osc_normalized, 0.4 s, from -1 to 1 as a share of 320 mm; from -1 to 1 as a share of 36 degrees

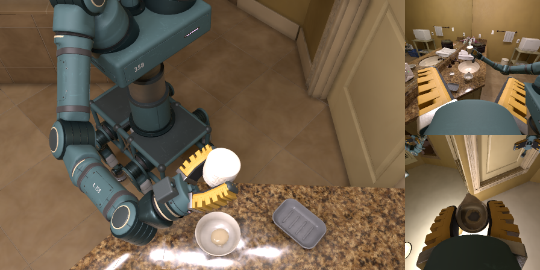R 652 -304 344, 39 74 55, -88 47 0, 49. L 541 195 470, 18 -98 -7, -98 -18 -11, 87. Camera 834 -550 890, -39 42 -82, 72 70 2

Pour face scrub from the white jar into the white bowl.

[0.000, 0.000, 0.018, 0.000, 0.000, 0.000, 0.09, 0.000, 0.000, 0.000, 0.000, 0.000, 0.000, -1.00]
